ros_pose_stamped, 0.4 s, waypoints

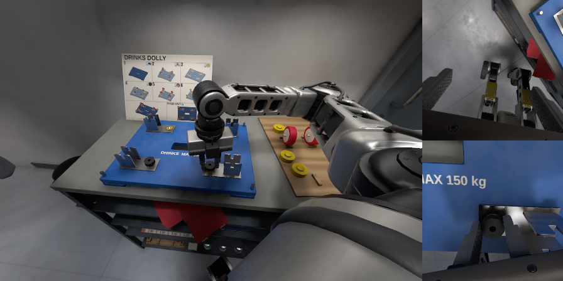R 333 -193 922, 0 0 -100, -41 -91 0, 30. L 359 179 1108, 0 0 -100, 0 -100 0, 110. Base. Head -34 42. Camera 110 -47 1259, 62 -42 -67, -56 -83 0
right_pose: {position: {x: 0.3332, y: -0.1930, z: 0.9216}, orientation: {x: -0.978, y: 0.207, z: -0.001, w: 0.001}}
right_gripper: {position: 0.0305}
left_pose: {position: {x: 0.3588, y: 0.1793, z: 1.1083}, orientation: {x: 1.000, y: 0.000, z: 0.000, w: 0.000}}
left_gripper: {position: 0.1100}
base: {forward: 0.0000, left: 0.0000, turn_left: 0.000}
head: {pan: -0.593, tilt: 0.731}

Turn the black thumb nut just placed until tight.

right_pose: {position: {x: 0.3325, y: -0.1940, z: 0.9215}, orientation: {x: -0.793, y: 0.609, z: -0.001, w: 0.000}}
right_gripper: {position: 0.0000}
left_pose: {position: {x: 0.3587, y: 0.1791, z: 1.1083}, orientation: {x: 1.000, y: 0.000, z: 0.000, w: 0.000}}
